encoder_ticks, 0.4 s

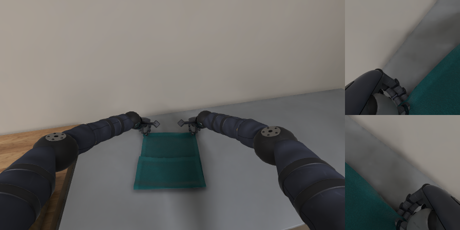R joints 76 8 -117 36 82 -28 36, 746 -109 823, 1 0 -100, 99 16 1, 2, tips 16 42 122, 20 59 125, 4 59 125, -12 54 122, -27 56 109. L joints 73 14 -103 40 70 -32 34, 742 140 822, 1 0 -100, -99 16 -1, 0, tips 17 -43 122, 21 -58 125, 4 -58 124, -13 -54 122, -28 -56 109. Torso joints 743. Base. Head 0 40. Camera 136 0 1464, 77 0 -64, 0 -100 0
2915,2134,721,2453,2978,1726,2458,2,16,42,122,20,59,125,4,59,125,-12,54,122,-27,56,109,2874,2208,873,2506,2849,1689,2430,0,17,-43,122,21,-58,125,4,-58,124,-13,-54,122,-28,-56,109,743,0,0,2048,2048,2502

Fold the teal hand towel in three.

2947,2161,696,2526,2921,1727,2546,0,16,52,118,20,50,122,4,54,123,-12,54,122,-27,55,109,2895,2240,864,2576,2796,1679,2505,0,17,-51,119,20,-50,122,4,-56,124,-13,-55,122,-27,-56,109,743,0,0,2048,2048,2502
